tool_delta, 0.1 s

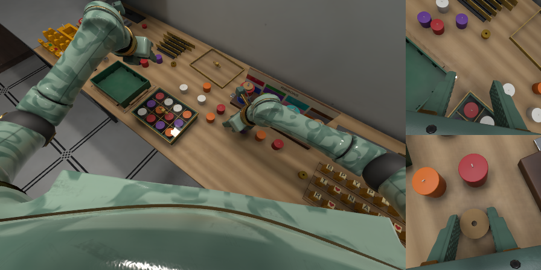R 106 552 328, -34 87 36, 74 1 67, 37. L -199 387 485, 9 82 57, 99 -1 -14, 47. Base. Camera 568, 0 90 43, 100 0 0

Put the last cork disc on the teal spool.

R503500495500500500494 L500500500 B500500500
